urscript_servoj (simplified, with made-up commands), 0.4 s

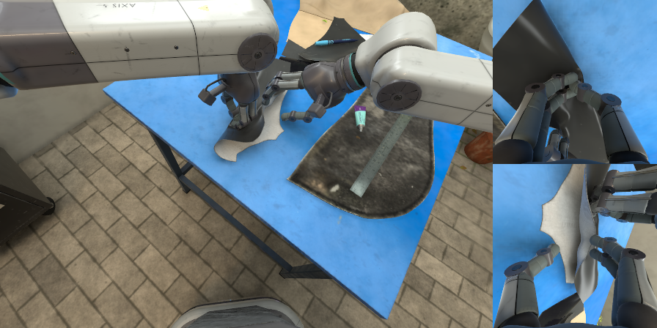R joints 127 65 -104 128 92 -44 -1, 651 -136 39, 28 58 -77, 35 68 64, 45, tips 0 -32 146, 12 30 147, -12 31 147. L joints 122 15 -94 98 95 -87 -63, 639 -43 16, 0 -1 -100, 82 57 0, 0, tips 0 0 143, 12 -4 144, -12 -1 145. Torso joints 40. Camera 322 -12 410, 45 -9 -89, -10 -99 5
right: servoj([2.2143, 1.1400, -1.8104, 2.2416, 1.6009, -0.7683, -0.0211])
right: rq_move(164)
right: set_thumb([0.000, -0.032, 0.146])
right: set_index([0.012, 0.030, 0.147])
right: set_middle([-0.012, 0.031, 0.147])
left: servoj([2.1306, 0.2619, -1.6338, 1.7076, 1.6570, -1.5139, -1.0930])
left: rq_move(255)
left: set_thumb([0.000, 0.000, 0.143])
left: set_index([0.012, -0.004, 0.144])
left: set_middle([-0.012, -0.001, 0.145])
set_torso([0.040])

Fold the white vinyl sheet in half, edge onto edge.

right: servoj([2.2724, 1.1525, -1.7740, 2.2052, 1.7664, -0.8880, -0.2456])
right: rq_move(137)
right: set_thumb([0.000, -0.039, 0.145])
right: set_index([0.012, 0.038, 0.147])
right: set_middle([-0.012, 0.037, 0.146])
left: servoj([2.1247, 0.2612, -1.6423, 1.7028, 1.6526, -1.5121, -1.0954])
left: rq_move(254)
left: set_thumb([0.000, -0.011, 0.137])
left: set_index([0.012, 0.004, 0.141])
left: set_middle([-0.012, 0.009, 0.141])
